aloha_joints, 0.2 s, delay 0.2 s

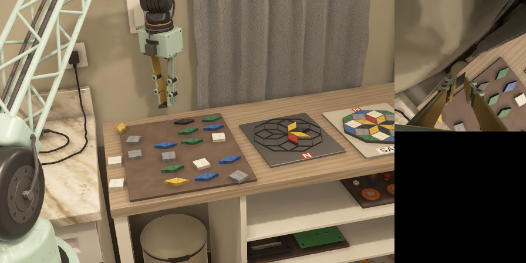R joints -43 56 75 0 48 24, 722 652 72, 1 1 -100, 33 -94 0, 25. Torso joints 151. Camera -43 -733 792, 47 74 -48, 83 -56 -6
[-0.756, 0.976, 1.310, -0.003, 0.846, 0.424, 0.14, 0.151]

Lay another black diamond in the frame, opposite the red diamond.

[-0.655, 0.952, 1.338, 0.002, 0.846, 0.011, 0.12, 0.151]
